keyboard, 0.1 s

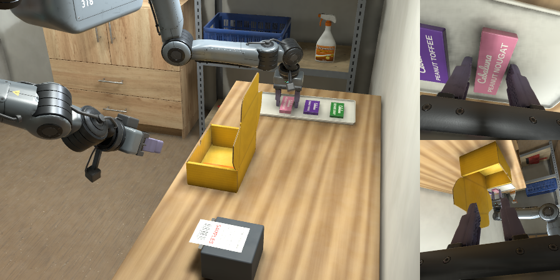R -146 555 901, 46 58 67, -83 1 56, 33. L 255 764 1500, 5 98 20, -97 0 25, 53. Base. Camera 784, -1 52 85, 100 2 0

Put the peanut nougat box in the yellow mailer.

L> x2
